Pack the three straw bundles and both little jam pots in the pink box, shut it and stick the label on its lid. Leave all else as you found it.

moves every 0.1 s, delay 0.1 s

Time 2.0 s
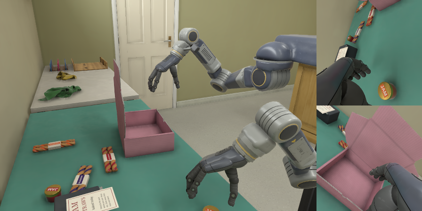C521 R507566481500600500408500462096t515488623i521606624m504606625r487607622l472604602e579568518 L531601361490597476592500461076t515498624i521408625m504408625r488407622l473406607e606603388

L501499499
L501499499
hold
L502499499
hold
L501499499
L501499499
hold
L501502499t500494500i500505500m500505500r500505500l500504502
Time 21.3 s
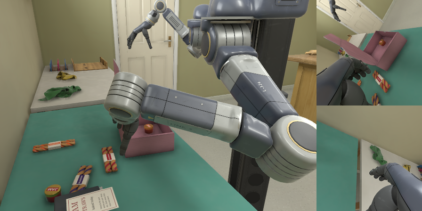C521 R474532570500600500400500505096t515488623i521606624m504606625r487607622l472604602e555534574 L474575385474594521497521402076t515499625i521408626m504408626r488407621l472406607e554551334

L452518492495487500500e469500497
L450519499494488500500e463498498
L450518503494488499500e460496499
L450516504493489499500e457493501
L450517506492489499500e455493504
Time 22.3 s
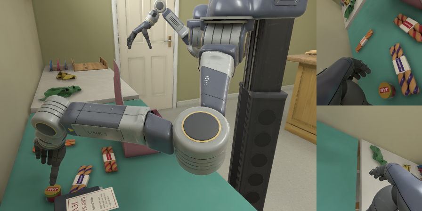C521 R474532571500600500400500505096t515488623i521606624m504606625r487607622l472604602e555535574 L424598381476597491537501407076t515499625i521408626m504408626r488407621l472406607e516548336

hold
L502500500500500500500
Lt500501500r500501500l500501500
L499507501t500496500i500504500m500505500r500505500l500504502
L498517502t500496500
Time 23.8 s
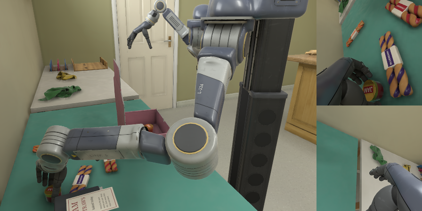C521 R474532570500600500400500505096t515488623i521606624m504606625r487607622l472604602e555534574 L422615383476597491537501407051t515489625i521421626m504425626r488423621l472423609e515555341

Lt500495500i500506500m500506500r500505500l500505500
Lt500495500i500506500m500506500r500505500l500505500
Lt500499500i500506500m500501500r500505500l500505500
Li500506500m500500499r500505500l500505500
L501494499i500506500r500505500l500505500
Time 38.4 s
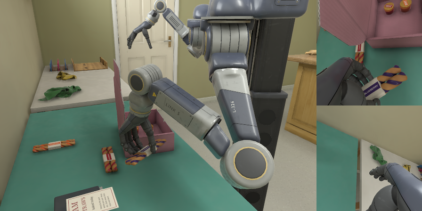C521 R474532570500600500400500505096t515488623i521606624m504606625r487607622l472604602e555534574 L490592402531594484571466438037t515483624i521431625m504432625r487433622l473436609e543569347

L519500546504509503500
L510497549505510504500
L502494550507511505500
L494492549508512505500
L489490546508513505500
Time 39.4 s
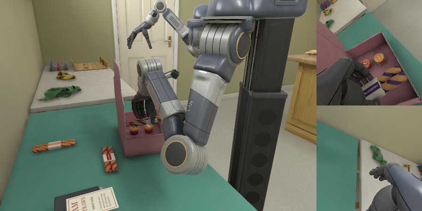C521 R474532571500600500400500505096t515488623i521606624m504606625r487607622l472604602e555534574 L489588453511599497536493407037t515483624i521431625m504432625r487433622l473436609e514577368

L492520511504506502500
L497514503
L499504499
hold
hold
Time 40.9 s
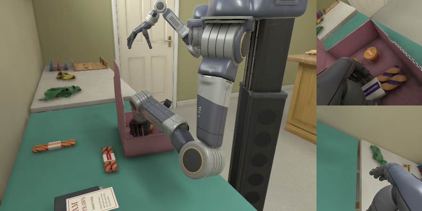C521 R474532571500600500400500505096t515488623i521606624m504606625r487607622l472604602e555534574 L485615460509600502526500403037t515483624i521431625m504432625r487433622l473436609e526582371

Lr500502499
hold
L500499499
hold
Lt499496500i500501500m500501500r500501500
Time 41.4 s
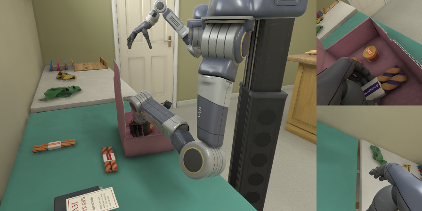C521 R474532571500600500400500505096t515488623i521606624m504606625r487607622l472604602e555534574 L485616460508600502526500403037t515483624i521431625m504432625r487433622l473436609e527582371

Lt500499500
Lt500501500i500499500m500499500r500499500l500499500
Lt500502500i500498500m500498500r500498500l500497500
Lt500503500i500496500m500496500r500496500l500496500
Lt500504500i500495500m500496500r500495500l500495500
Lt500510500i500487500m500485500r500488500l499481500
L501500499t500514500i500481500m500480500r500481500l498476499
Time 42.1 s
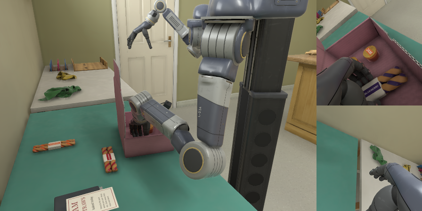C521 R474532571500600500400500505096t515488623i521606624m504606625r487607622l472604602e555534574 L485616460508600502526500403045t515487624i521427625m504428625r487428622l473431609e527582371

Lt500509500r500483500l500481498
Lr500489499
Ll501498499
hold
L501496499
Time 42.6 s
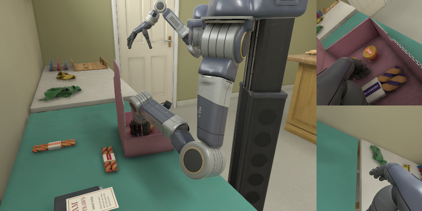C521 R474532571500600500400500505096t515488623i521606624m504606625r487607622l472604602e555534574 L485616460508600502526500403076t515499624i521408625m504408625r487407622l472407608e527582371

L501481499
L501464498
L502455497e478493499
L505453492e477491496
L512463477501501500500e498496489
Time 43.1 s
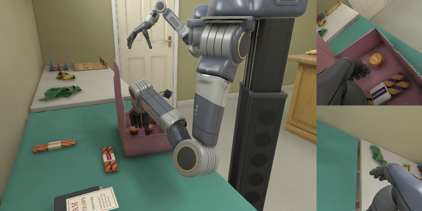C521 R474532571500600500400500505096t515488623i521606624m504606625r487607622l472604602e555534574 L485602460508600502526500403076t515499624i521408625m504408625r487407621l473409609e521580371

L518476463501502500500e521498479
L519488455501504500500e528489463
L519497452501505500500e534481455
L517503449501506500500e542479458
L514506449501508499500e545478463
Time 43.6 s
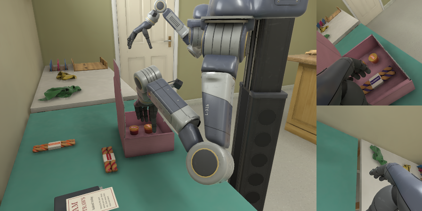C521 R474532571500600500400500505096t515488623i521606624m504606625r487607622l472604602e555534574 L493590441507600504521502402076t515499624i521408625m504408625r487407621l473409609e531575356

L509510449501511499500e539476471
L503513449501513499500e530477478
L496514451501515499500e514482484
L489514455501517500500
L483512462501518500500
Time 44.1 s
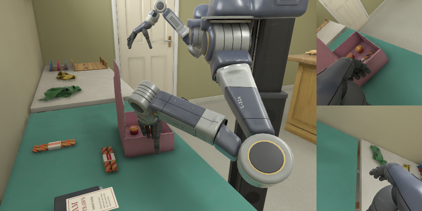C521 R474532571500600500400500505096t515488623i521606624m504606625r487607622l472604602e555534574 L497596413509600504500504400076t515499624i521408625m504408625r487407621l473409609e549563341

L478509468501518499500
L474505473500517500500
L472501479500517500500
L470497485500517500500
L467495490500518500500
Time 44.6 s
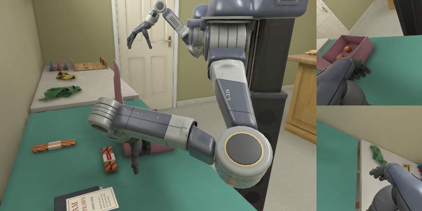C521 R474532570500600500400500505096t515488623i521606624m504606625r487607622l472604602e555534574 L484599396511599503466507406076t515499624i521408625m504408625r487407621l473409609e533557337

L467493496500518500500e449481505
L467492502500517500500e450480509
L468492508500517501500e451482516
L470493514500517501500e452480520
L473495521500517500500e452476524
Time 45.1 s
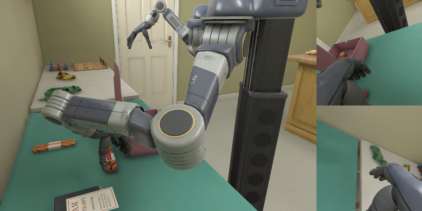C521 R474532570500600500400500505096t515488623i521606624m504606625r487607622l472604602e555534574 L465596395512599500437507423076t515499624i521408625m504408625r487407621l473409609e506547341

L476497526500518500500e455480531
L478500531500518501500e460487538
L481503535500517501500e465492543
L484507539500517501500e468494548
L487511541500517501500
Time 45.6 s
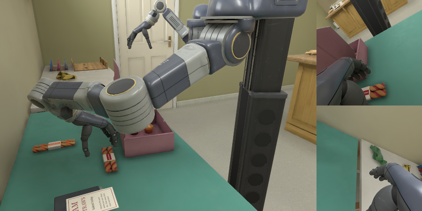C521 R474532571500600500400500505096t515488623i521606624m504606625r487607622l472604602e555534573 L451595410511599496415508449076t515499624i521408625m504408625r487407621l473409609e482538359

L493515534500514500500
L499518525500509500500
L502513513500505501500
hold
hold
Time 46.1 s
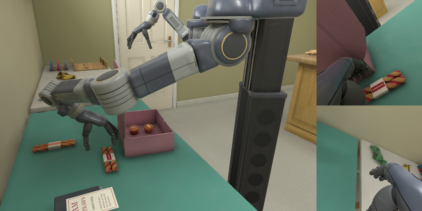C521 R474532571500600500400500505096t515488623i521606624m504606625r487607622l472604602e555534574 L447603427510599493405507469076t515499624i521408625m504408625r487407621l473409609e473539379

hold
L504510501t500497500i500504500m500503500r500504500l500503501
L508521502500501500500t500495500i500505500m500505500r500506500l500505501
L510524501i500505500r500506500l500504500
L509521501500501500500t500496500i500505500m500505500r500506500l499501499e504508503
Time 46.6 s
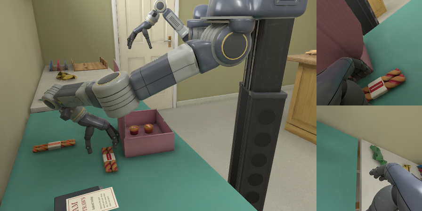C521 R474532571500600500400500505096t515488623i521606624m504606625r487607622l472604602e555534574 L449608427510599493405507470071t515497624i521411625m504411625r487411621l473414610e474541380

L507516501t500496500i500505500m500505500r500505500l499498499e501505504
L506512500t500496500i500505500m500505500r500505500l499497498e501504503
L504508500t500496500i500505500m500505500r500505500l499492498
L502504500t500496500i500505500m500505500r500505500
Lt500496500i500505500m500505500r500505500
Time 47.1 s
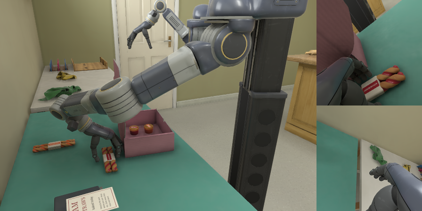C521 R474532571500600500400500505096t515488623i521606624m504606625r487607622l472604602e555534574 L452616428510599493405507470057t515491624i521419625m504418625r487419621l473416611e475545381

L501500499t500495500i500505500m500505500r500505500
Lt500495500i500505500m500505500r500505500
Lt500496500i500505500m500505500r500505500
Lt500496500i500505500m500505500r500505500
Lt500496500i500505500m500505500r500505500
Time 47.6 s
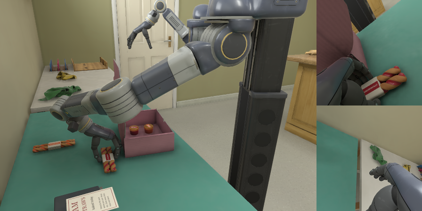C521 R474532571500600500400500505096t515488623i521606624m504606625r487607622l472604602e555534574 L452617428510599493405507470042t515484624i521427625m504426625r487427621l472410609e475545381

Lt500501500i499500500m500505500r500505500
L501498499t500498500i500501500m500501500r501500500
L499491498t500494499i500502499r501500500
L496483495
L496477486500496500500i500503500m500501499
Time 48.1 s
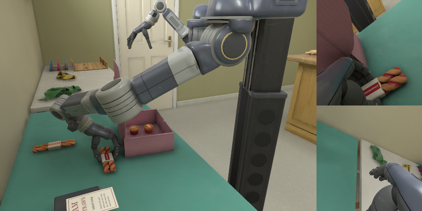C521 R474532571500600500400500505096t515488623i521606624m504606625r487607622l472604602e555534574 L451615428510599493405507470039t516484625i521429625m504430626r488430622l472410609e475545381

L499473476500491500500i500503500m500502499r499501500
L505477465500487500500e513495458
L511483457500484500500e522499451
L515488456500483500500e530501450
L519491458500482500500e535504454
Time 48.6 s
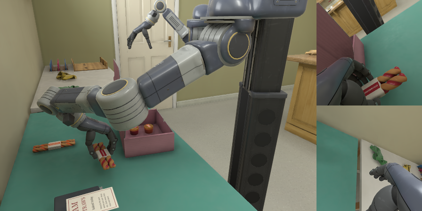C521 R474532571500600500400500505096t515488623i521606624m504606625r487607622l472604602e555534574 L453603413510599495412507453038t516483624i521430626m504430625r487430622l472410609e481542362

L523492461500482500500e539505458
L527491465500482500500e543505462
L534490474500483500500e548507467
L540489484500483499500e551508472
L543489499500482499500e550510480
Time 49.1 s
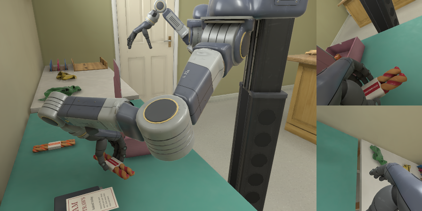C521 R474532570500600500400500505096t515488623i521606624m504606625r487607622l472604602e555534573 L467598394511599499433506426038t516483624i521430625m504430625r487430622l472410609e505545339

L544489513500482500500e548511487
L541489525500483500500e541512494
L537490533500483499500e533513499
L532491538501482499500e526513502
L527492541501482500500
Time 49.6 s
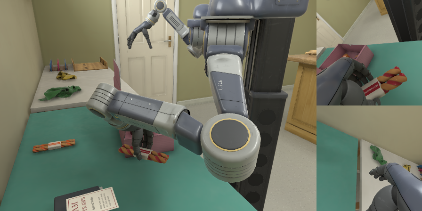C521 R474532570500600500400500505096t515488623i521606624m504606625r487607622l472604602e555534573 L489593403511599502462506408038t516483624i521430625m504430625r487430622l472410609e530551333

L521492544500482500500
L515493547500482499500
L506494549501483499500
L498495550501483500500
L490496550501484500500t498495500r501501499
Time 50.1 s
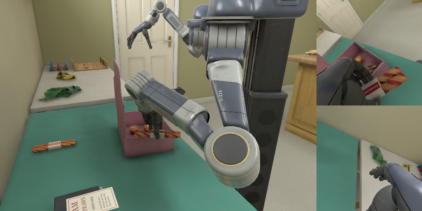C521 R474532571500600500400500505096t515488623i521606624m504606625r487607622l472604602e555534574 L498589429510599506495506400038t516483624i521430625m504430625r487430622l472410609e531559339

L484498549501485500500
L479502546500486500500
L477507541500488501500
L481515530500492501500t500495499r499500500
L488519516500495501500
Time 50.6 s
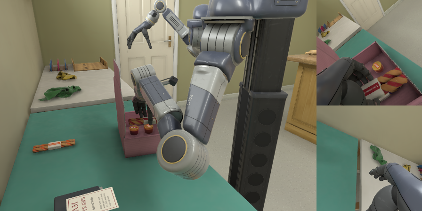C521 R474532571500600500400500505096t515488623i521606624m504606625r487607622l472604602e555534574 L488589455508599509522507403038t514483625i521430625m504430625r488430621l472410609e511569357

L494513505
hold
L500500499
hold
L500502499t501495500r501500500
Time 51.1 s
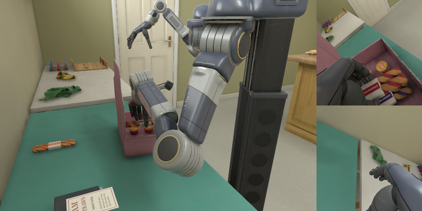C521 R474532571500600500400500505096t515488623i521606624m504606625r487607622l472604602e555534574 L485595460507599509526507404038t514483624i521430625m504430625r487430621l472410609e510571360

L501511499
L501521499
L501526499
L501526499
L501523499
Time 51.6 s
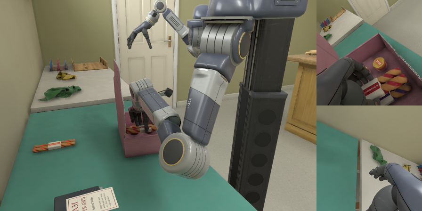C521 R474532571500600500400500505096t515488623i521606624m504606625r487607622l472604602e555534574 L485603460507599509526507404038t515483625i521430625m504430625r488429621l472410609e514573360

L501518499
L500511499
L500506499
L501503499
hold
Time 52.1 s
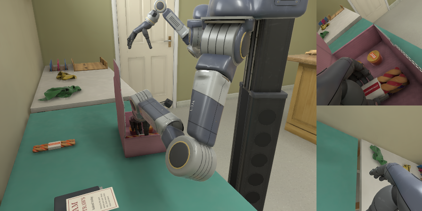C521 R474532571500600500400500505096t515488623i521606624m504606625r487607622l472604602e555534574 L485612460507599509526507404038t515483625i521430625m504430625r488429621l472410609e517574360

hold
hold
R498503496500496500500t500508501i500492501m500492500r500492500l500494503 Lt500498500i500501500m500501500
R495508493500493501500t500512501i500488501m500488500r500488500l500491505 L501496499t500499500i500501500m500501500
R494510492500492501500t500507501i500494500m500488500r500489500 L501482499t500501500i500498500m500498500r500498500l500499499
